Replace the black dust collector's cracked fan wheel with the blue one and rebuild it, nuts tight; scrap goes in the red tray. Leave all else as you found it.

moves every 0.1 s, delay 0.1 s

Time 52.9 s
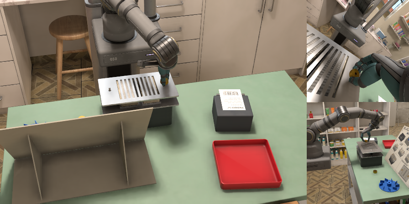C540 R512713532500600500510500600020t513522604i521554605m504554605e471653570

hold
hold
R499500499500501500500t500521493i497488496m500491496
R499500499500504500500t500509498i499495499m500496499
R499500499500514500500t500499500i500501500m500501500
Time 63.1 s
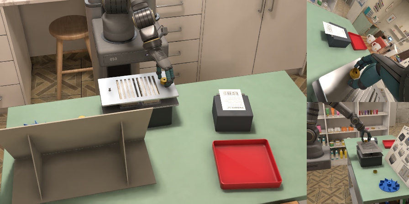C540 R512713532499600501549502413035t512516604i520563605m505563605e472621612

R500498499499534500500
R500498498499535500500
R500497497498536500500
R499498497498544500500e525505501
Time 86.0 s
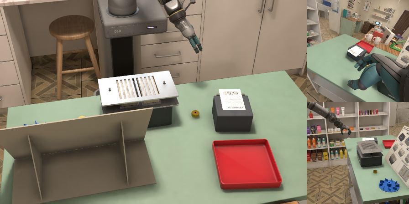C540 R543707575550586510511505401038t513514604i520564605m505564605e478627654

R454489458526565449500
R440490458527568449500
R429493463528570449500e460505497
R421496472528569451500e458504501
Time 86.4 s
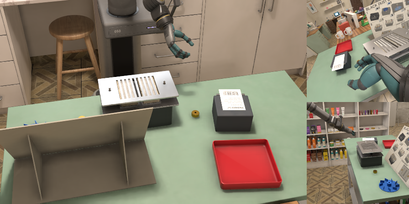C540 R532702562586547479458541419038t513514604i520564605m505564605e467629650

R418501482528567453500e458504505
R421504493527563457500e461503509
R428507503525557461500e465503511
R438508511523550466500e469503513
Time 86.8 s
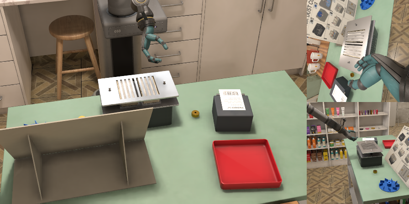C540 R507700553567518428452584476038t513514604i520564605m505564605e454630651

R449508514520543471500e474502513
R460507515516535477500e479502512
R472505513512526483500
R482503510508517489500
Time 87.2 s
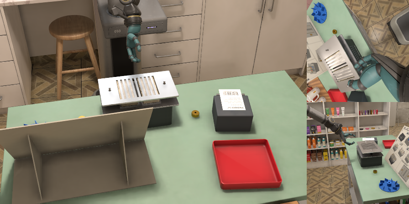C540 R488703556530520407482597515038t513514604i520564605m505564605e445631655

R491502506505509494500
R496500502
hold
hold
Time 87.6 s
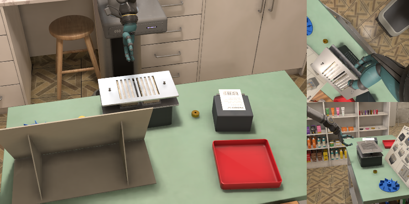C540 R483704559518525405495597524038t513514604i520564605m505564605e443631657

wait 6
R500500500
hold
hold
R501513497499500499500t500506500i500495500m500494500
R501525492497500499500t500511500i500489500m500489500
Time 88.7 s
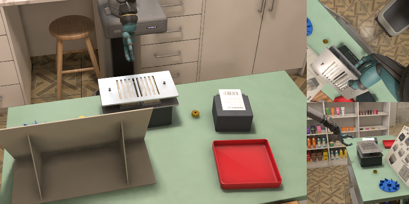C540 R483704559518525405495597524037t513514604i520564605m505564605e443631657

R503534486496500499500t500504500i500499500m500498499
R504534480496500499500t501511498i499496499m500495498
R505526476t500501500i500497500m500496500
R505517473t500502500i500496500m500496500
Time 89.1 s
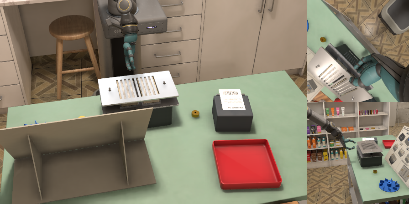C540 R484712555518521404496598521024t513522604i520559605m505558605e446633651

R505509475t500500501i501497501m500497501
R504504478t500503500i500499500m500499500
R503502486t501513497i499494499m500494498
R501501492t500501500i500498500m500499500
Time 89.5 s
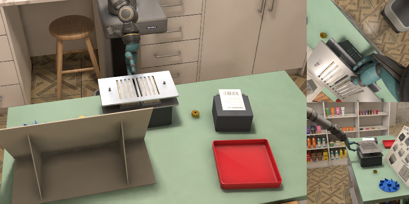C540 R485717547518520404496598520017t513525604i520555605m505554605e446639643

R500500497t500507498i499495499m500496499
Rt499494501i501501500m500503501
Rt499495501
hold
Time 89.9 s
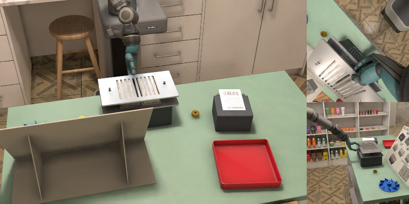C540 R485717545518520404496598520009t513530603i520551605m505551605e446640642

Rt500502501i500497501m500496501
Rm500496500
Ri500496500m500495500
Rt500505500i500494500m500494500
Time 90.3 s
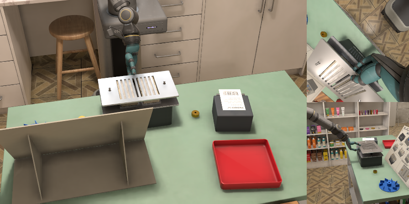C540 R485717545518520404496598520008t513529604i520550606m505550605e446640642

Rt500504500i500494500
Rt500504500i500498500m500500499
Rt500501500i499497499m500498499
Rt502519491i497488495m499489494
Rt505535478i494479489m498480488
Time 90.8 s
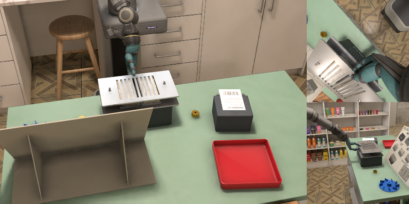C540 R485717545518520404496598520003t513532605i521547606m505548606e446640642

Rt508543465i493473484m498475483
Rt508542466i492474484
Ri492474484
Rt508541467
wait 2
R499499500493501499500e499500501
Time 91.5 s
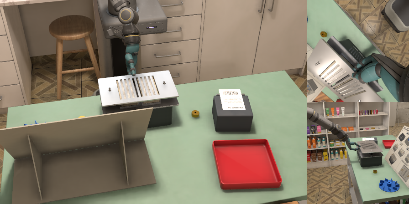C540 R485717545518520404496598520000t513535603i521546606m505546605e446640642

R499499501486501498500
R499499501480500496500
R500496500477499495500
R501492500475499494500
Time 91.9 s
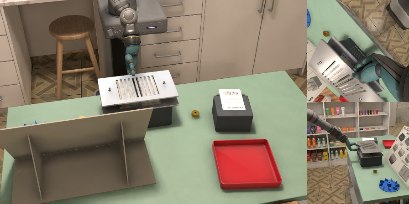C540 R485717545517512402497599512000t513535603i521546606m505546605e444642642

R501487500475499494500
R501483500481500495500
R501479500487500497500
R501480500t508543465i493476485m498477484
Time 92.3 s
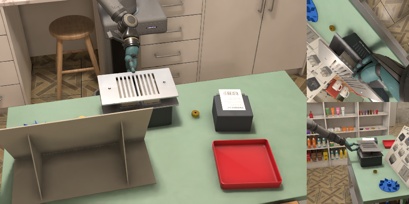C540 R485714545518485403503599485000t513533604i520544605m505545605e432652641

R500483500
R500488500
hold
hold
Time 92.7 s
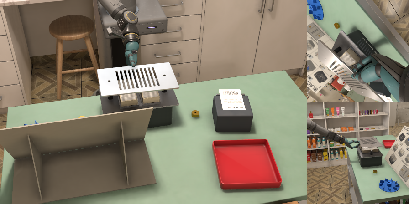C540 R486708545518480404504598480000t513533604i520544605m505545605e431651642

hold
hold
R510492506498500499500
R521486512
R535481521
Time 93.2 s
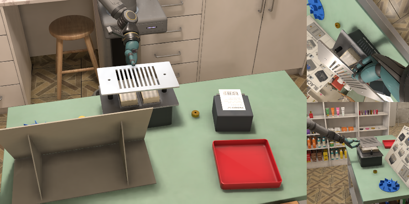C540 R486707545518480404504598480000t513533604i520544605m505545605e431651643

R544480526
R549482530
R551485531e528484495
R552489532
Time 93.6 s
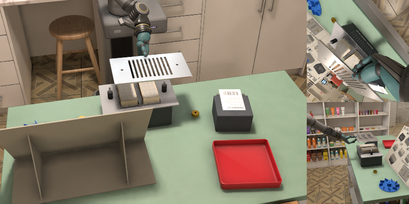C540 R498702553518479404504598479000t513533604i520544605m505545605e437646642

R553492532500499499500
R553497532
R553501532
R552508532
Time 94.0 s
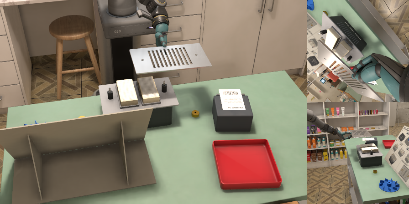C540 R513699561518479404504598480000t513533604i520544605m505545605e447643639

R551514532i493477486m498478485
R548522530
R545528528499500499500
R540537526
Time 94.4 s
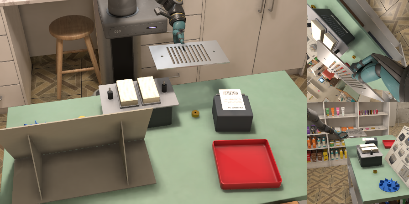C540 R532703573518479404505598480000t513533604i520544605m505545605e459646632

R536543523499499499500
R529550519
R524554515
R517557511
